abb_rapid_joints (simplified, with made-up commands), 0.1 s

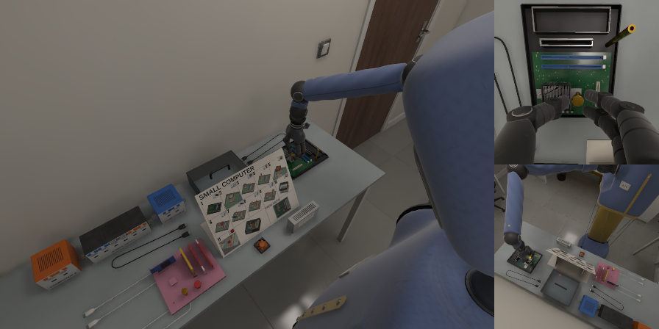R joints 81 62 -107 85 -65 -3 -59, 734 -593 81, 0 0 -100, -99 14 0, 23, tips 0 -23 177, 15 22 178, -15 22 178. Torso joints 854. Base. Camera 135 196 1065, 52 -42 -74, -65 -76 -3
MoveAbsJ [81.2,61.6,-106.5,84.6,-65.4,-2.6,-58.9], v10, fine, tool0;
g_MoveTo 23.1;
Set_thumb [0.0,-23.5,176.6];
Set_index [15.2,22.5,178.1];
Set_middle [-15.2,21.7,178.0];
Set_torso [853.9];
Set_base [0.0,0.0,0.0];

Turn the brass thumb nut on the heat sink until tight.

MoveAbsJ [83.2,61.3,-109.8,84.9,-63.9,-1.7,-78.4], v150, fine, tool0;
Set_thumb [0.0,-23.9,176.8];
Set_index [15.2,22.1,178.3];
Set_middle [-15.2,21.3,177.9];
